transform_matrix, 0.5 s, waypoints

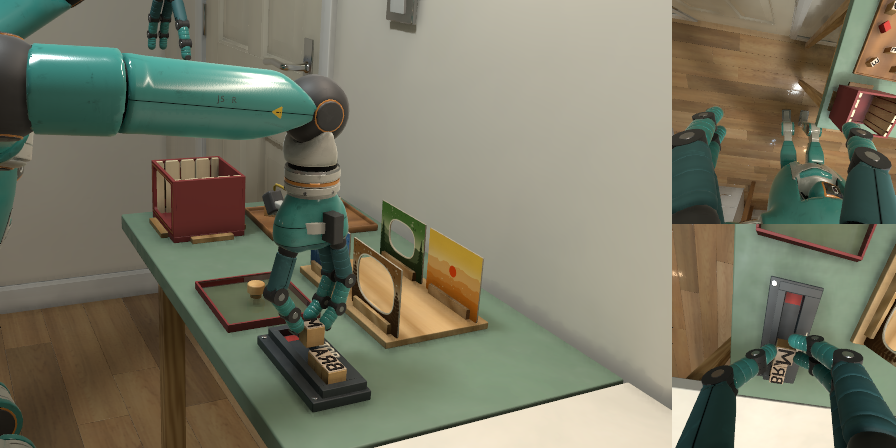R 361 -589 866, 1 -1 -100, 99 16 1, 14, tips 0 -16 145, 12 13 146, -12 17 147. L 484 151 1071, 0 0 -100, 0 -100 0, 126, tips 0 75 145, 12 -74 147, -12 -74 147. Base. Camera -52 -1267 1254, 52 79 -33, 85 -53 6
right matrix: -0.162 0.987 0.013 0.361 0.987 0.162 -0.013 -0.589 -0.015 0.011 -1.000 0.866; gripper: 0.014; thumb: 0.000 -0.016 0.145; index: 0.012 0.013 0.146; middle: -0.012 0.017 0.147
left matrix: 1.000 0.000 0.000 0.484 0.000 -1.000 -0.001 0.151 0.000 0.001 -1.000 1.071; gripper: 0.126; thumb: 0.000 0.075 0.145; index: 0.012 -0.074 0.147; middle: -0.012 -0.074 0.147
base: 0.000 0.000 0.000

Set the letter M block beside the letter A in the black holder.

right matrix: -0.153 0.988 0.029 0.361 0.988 0.154 -0.022 -0.592 -0.027 0.025 -0.999 0.844; gripper: 0.001; thumb: 0.000 -0.012 0.144; index: 0.012 0.012 0.145; middle: -0.012 0.010 0.145
